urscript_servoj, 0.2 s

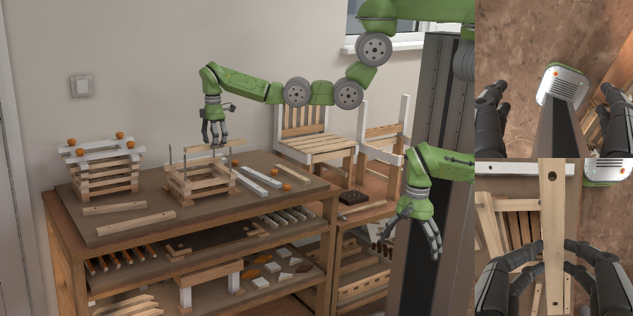R joints 40 25 53 29 129 139 -2, 500 -531 245, -1 6 -100, 0 100 6, 22, tips 19 -19 146, 18 19 146, -18 19 146, -18 -19 146. L joints -2 -43 29 121 129 136 -119, 265 190 110, 0 0 -100, 34 -94 0, 126, tips 18 74 147, 18 -74 147, -18 -74 147, -18 74 147. Torso joints 796. Base. Camera 1277 965 770, -48 -82 -33, -86 50 1
servoj([0.6903, 0.4283, 0.9178, 0.5045, 2.2572, 2.4238, -0.0317]) # right
rq_move(211) # right
set_thumb([0.019, -0.019, 0.146]) # right
set_index([0.018, 0.019, 0.146]) # right
set_middle([-0.018, 0.019, 0.146]) # right
set_ring([-0.018, -0.019, 0.146]) # right
servoj([-0.0352, -0.7451, 0.5100, 2.1035, 2.2460, 2.3805, -2.0796]) # left
rq_move(0) # left
set_thumb([0.018, 0.074, 0.147]) # left
set_index([0.018, -0.074, 0.147]) # left
set_middle([-0.018, -0.074, 0.147]) # left
set_ring([-0.018, 0.074, 0.147]) # left
set_torso([0.796])
set_base([0.000, 0.000, 0.0000])

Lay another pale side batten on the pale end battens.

servoj([0.6877, 0.5561, 0.7846, 0.4772, 2.3032, 2.3587, 0.0154]) # right
rq_move(240) # right
set_thumb([0.019, -0.001, 0.138]) # right
set_index([0.018, -0.008, 0.133]) # right
set_middle([-0.018, -0.009, 0.132]) # right
set_ring([-0.018, 0.009, 0.133]) # right
servoj([-0.0341, -0.7471, 0.5094, 2.1058, 2.2468, 2.3792, -2.0796]) # left
set_base([0.000, 0.000, -0.0001])
